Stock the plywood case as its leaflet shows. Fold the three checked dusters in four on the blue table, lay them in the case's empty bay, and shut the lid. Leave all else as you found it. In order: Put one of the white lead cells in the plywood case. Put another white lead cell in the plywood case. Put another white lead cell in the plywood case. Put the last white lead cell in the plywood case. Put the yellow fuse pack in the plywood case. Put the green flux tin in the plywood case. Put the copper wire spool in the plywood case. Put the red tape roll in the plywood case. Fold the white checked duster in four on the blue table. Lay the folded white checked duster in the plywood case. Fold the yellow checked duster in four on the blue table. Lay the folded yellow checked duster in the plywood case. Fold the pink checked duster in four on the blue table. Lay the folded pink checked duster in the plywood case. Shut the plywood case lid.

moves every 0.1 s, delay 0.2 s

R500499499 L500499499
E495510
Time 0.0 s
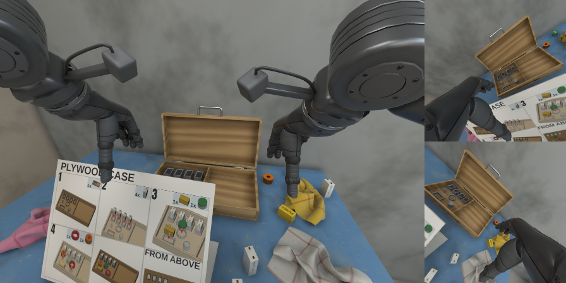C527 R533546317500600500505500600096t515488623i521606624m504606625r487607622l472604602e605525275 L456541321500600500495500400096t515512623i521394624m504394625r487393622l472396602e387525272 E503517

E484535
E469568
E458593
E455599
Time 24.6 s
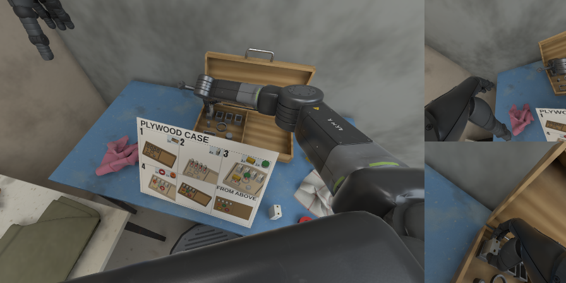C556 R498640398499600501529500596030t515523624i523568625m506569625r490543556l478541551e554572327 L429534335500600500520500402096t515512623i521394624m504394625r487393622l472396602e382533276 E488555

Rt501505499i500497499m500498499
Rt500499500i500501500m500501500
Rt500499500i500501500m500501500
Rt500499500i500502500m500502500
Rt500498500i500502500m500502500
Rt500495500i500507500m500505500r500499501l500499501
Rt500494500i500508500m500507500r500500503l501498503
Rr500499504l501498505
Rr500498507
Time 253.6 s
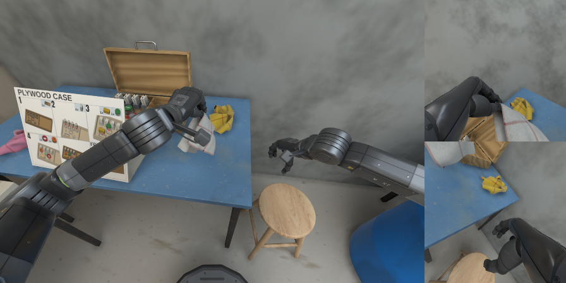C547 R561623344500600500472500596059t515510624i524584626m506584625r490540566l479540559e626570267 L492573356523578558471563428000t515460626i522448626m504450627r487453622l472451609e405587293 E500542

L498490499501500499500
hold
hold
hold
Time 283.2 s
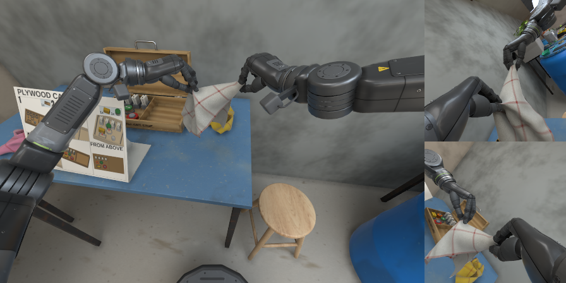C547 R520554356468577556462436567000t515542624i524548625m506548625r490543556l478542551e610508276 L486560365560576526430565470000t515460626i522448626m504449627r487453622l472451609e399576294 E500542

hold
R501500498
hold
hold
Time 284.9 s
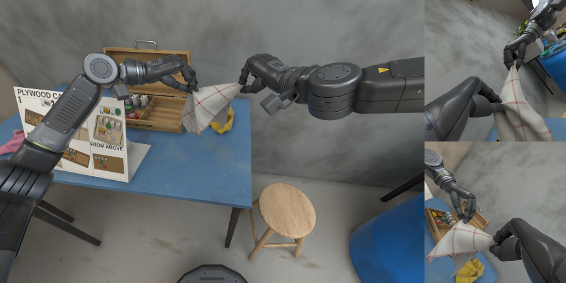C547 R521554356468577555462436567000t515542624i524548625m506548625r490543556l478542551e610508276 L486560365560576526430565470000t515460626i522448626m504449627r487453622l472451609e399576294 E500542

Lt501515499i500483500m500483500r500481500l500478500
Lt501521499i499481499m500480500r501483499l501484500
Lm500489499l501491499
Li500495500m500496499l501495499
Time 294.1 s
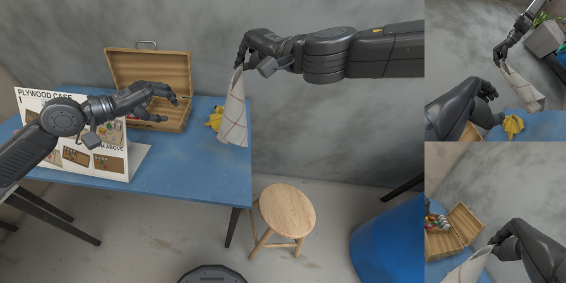C546 R519545368468577555462436567000t515541624i524548625m506548625r490543556l478542551e605504278 L470567347558570541442571460037t515479624i521428625m504427626r488428622l472425609e377579268 E500542

hold
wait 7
R501499500500496500500 L503503500495498497500t500495500i500505500m500505500r500505500l500505500
R502499501500492500500 L506507501491496493500t500493499i500504499m500503499
R503499502500490500500 L509510502488495491500t499498500i500502500m500502500r500502500l500502500
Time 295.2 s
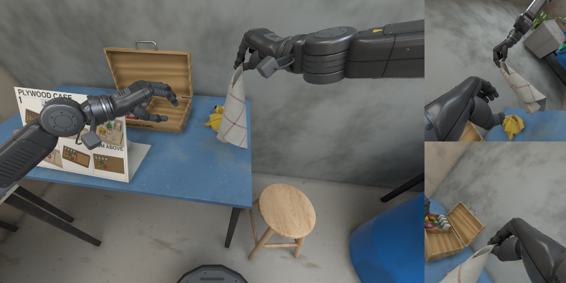C546 R519545368468577555462436567000t515541624i524548625m506548625r490543556l478542551e605504278 L470567347558570541442571460037t515479624i521428625m504427626r488428622l472425609e377579268 E500542

R502499502500490501500 L510510502488494491500t500497499i500502499m500502499r500501500l500501500
R502499502500490501500 L509510502488494491500t501488497i500507499m500504499e503504502
R502498502500490500500 L508510502488494491500t500499500i501500500m500501500
R502498502500490500500 L508510501488495491500t500494499i500503500m500502500
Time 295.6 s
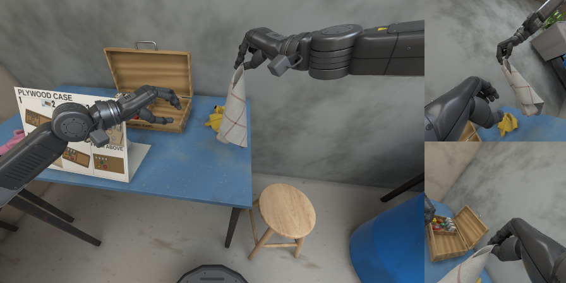C546 R519545369462577551454436562000t515542624i524548625m506548625r490543556l478542551e606507279 L473570348563570534452570446028t515474624i521432625m504431625r488432622l472429609e378581268 E500542

R501499501500490500500 L508510501488495491500t499506502i500497501m500499501
R501500502500490500500 L508510502489495491500
R502499502501490500500 L509510502489494491500
R502499502500490500500 L508510502488494491500
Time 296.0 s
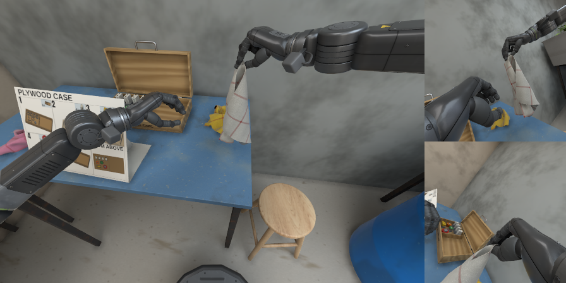C546 R520545370455577545446436555000t515541624i524548625m506548626r490543556l478542551e607509280 L476575349569566528465565432019t515468623i521435625m504433625r488432622l472430609e380584269 E500542

R502499502500491501500 L508510502488495491500
R501498502500491501500 L508510502488495491500
R501499502500490500500 L508511502488495491500
R501498502500490500500 L509511501488494491500
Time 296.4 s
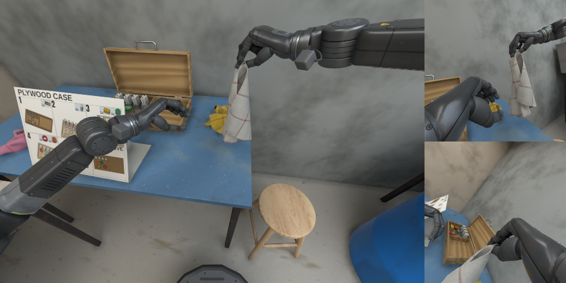C547 R520545371449577539439436547000t515542624i524548625m506548626r490543556l478542551e607510282 L480579350576561523479556420026t515473624i521433625m504433626r488432622l472430609e384590269 E500542

R501499502500490500500 L508510502488494491500
R501499502500490500500 L508510501489495492500
R501499502501490500500 L508510502489495492500
R501499502500490500500 L508511501488495491500
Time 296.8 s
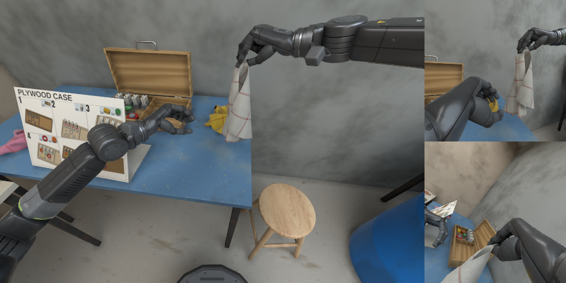C547 R520544372444577532434436539000t515542624i524548625m506548626r490543556l478542551e605512284 L483583351581555519491543410026t515473624i521433625m504433626r488432622l472430609e390598269 E500542

R501499502500490500500 L508511501488494491500
R501498502500490500500 L508511501488494491500
R500498502500491500500 L508510502489495491500
R501499503500491500500 L508510502488495491500
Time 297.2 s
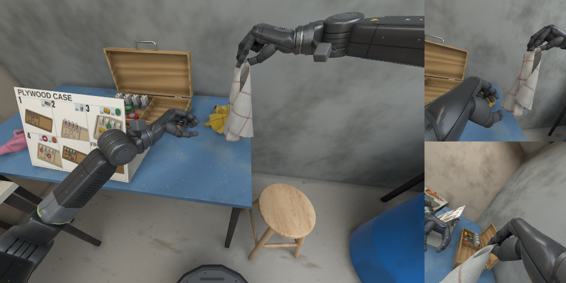C547 R520545373441577524429436530000t515542624i524547625m506548626r490543556l478542551e602515288 L486588352586548516503528404026t515473624i521433625m504433626r488432622l472430609e396605268 E500542

R500499502500490500500 L509510501488495491500
R501499503500490500500 L509511501488494491500
R500498502500490500500 L508510501489495492500
L505506500493497495500
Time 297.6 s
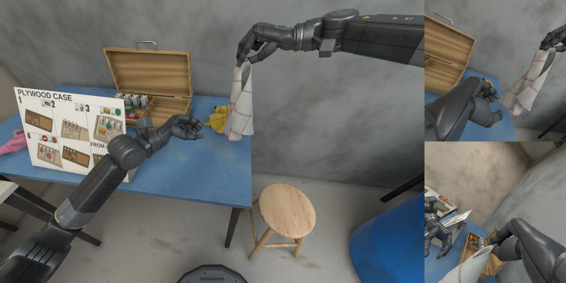C547 R521545374438577516426436520000t515542624i524547625m506548626r490543556l478542551e598517293 L490592353591539516512511401026t515473624i521433625m504433626r488432622l472430609e403611267 E500542

hold
hold
hold
hold
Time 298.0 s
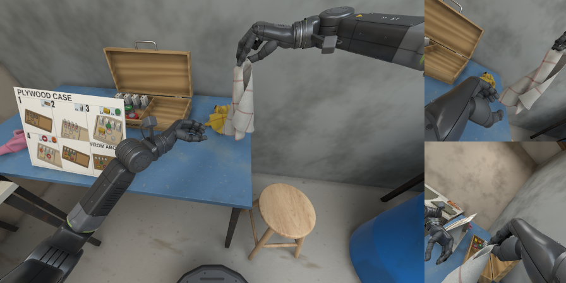C547 R521544374437577511424436514000t515542624i524547625m506548626r490543556l478542551e594519296 L492595353593534516517500401026t515473624i521433625m504433626r488432622l472430609e408615266 E500542

hold
hold
hold
hold
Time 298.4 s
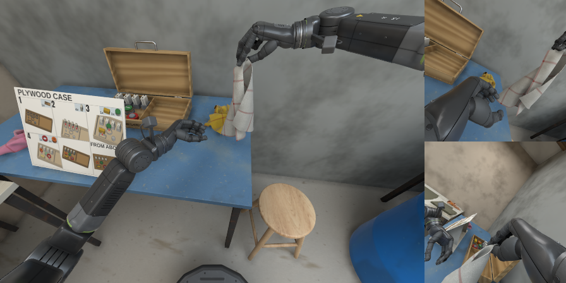C547 R521544374437577511424436514000t515542624i524547625m506548626r490543556l478542551e594519296 L492595353593534516517500401026t515473624i521433625m504433626r488432622l472430609e408615266 E500542

hold
hold
hold
hold
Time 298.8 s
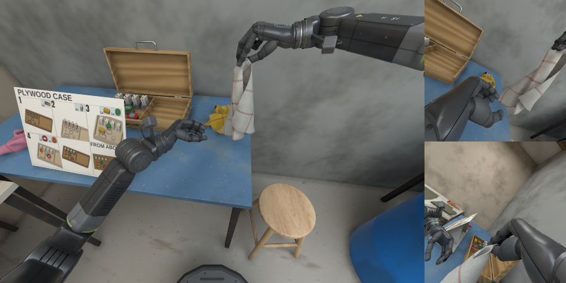C547 R521544374437577511424436514000t515542624i524547625m506548626r490543556l478542551e594519296 L492595353593534516517500401026t515473624i521433625m504433626r488432622l472430609e408615266 E500542

hold
hold
hold
hold
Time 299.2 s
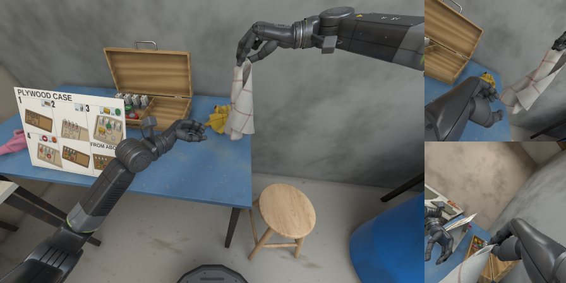C547 R521544374437577511424436514000t515542624i524547625m506548626r490543556l478542551e594519296 L492595353593534516517500401026t515473624i521433625m504433626r488432622l472430609e408615266 E500542

hold
hold
hold
hold
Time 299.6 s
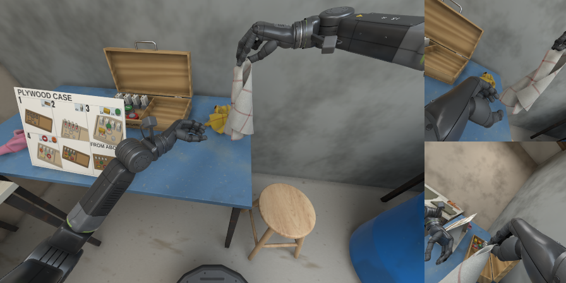C547 R521544374437577511424436514000t515542624i524547625m506548626r490543556l478542551e594519296 L492595353593534516517500401026t515473624i521433625m504433626r488432622l472430609e408615266 E500542

hold
hold
hold
hold
